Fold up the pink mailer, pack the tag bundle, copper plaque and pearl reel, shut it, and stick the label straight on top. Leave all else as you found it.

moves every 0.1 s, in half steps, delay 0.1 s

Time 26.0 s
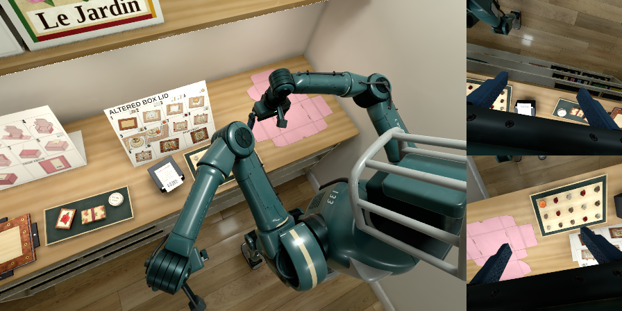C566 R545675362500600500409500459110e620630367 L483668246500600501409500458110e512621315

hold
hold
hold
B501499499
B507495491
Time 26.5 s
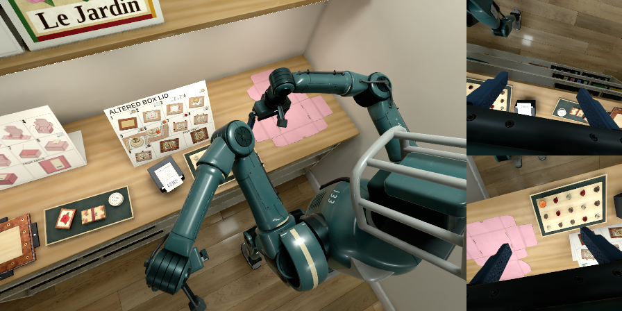C566 R546675361500600500409500459110e620629368 L483667246500600501409501458110e512620315

B518487476
B530478461
B537472452
B537472452
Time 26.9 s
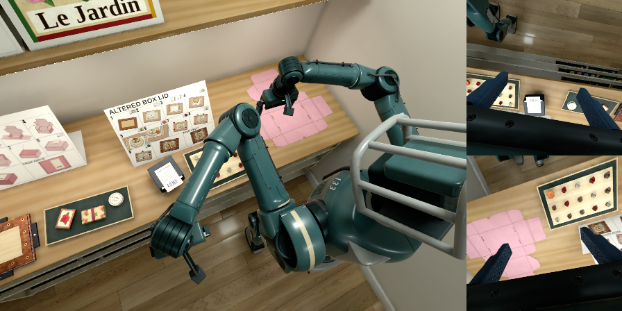C566 R555674376500600501406500466110e627629374 L484667266500600501406501465110e516620328

B531477459
B519486474
hold
hold
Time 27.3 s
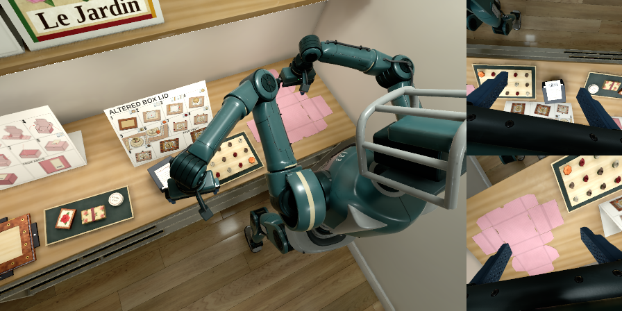C566 R571675395500600500403500476110e644629387 L488667293500600500403500475110e528620354

hold
hold
hold
hold
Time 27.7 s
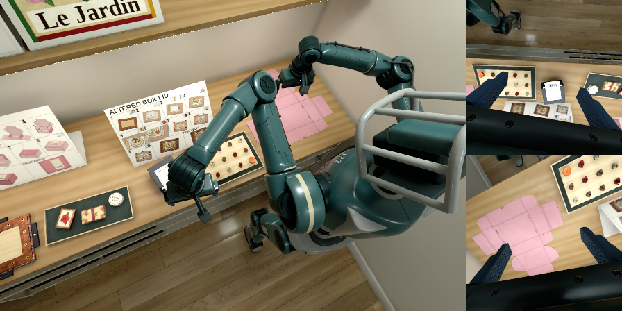C566 R570675394500600500403500476110e644629386 L488667291500600500403500475110e528620354

hold
hold
R499500503
R494498507500496504500
